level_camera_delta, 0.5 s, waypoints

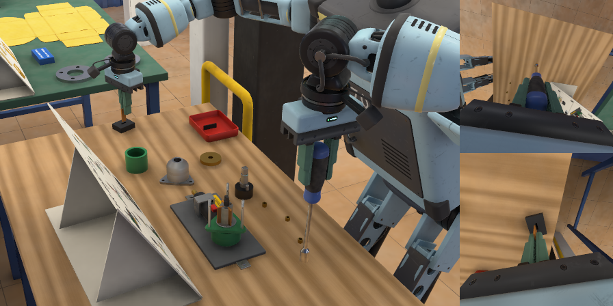R -275 791 1547, 0 100 0, -72 0 69, 2. L 142 515 802, -1 100 0, -90 -1 -44, 29. Base. Camera 849, 1 51 86, 100 -2 0

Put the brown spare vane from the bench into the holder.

R601437336500511500498 L500500500500500500471
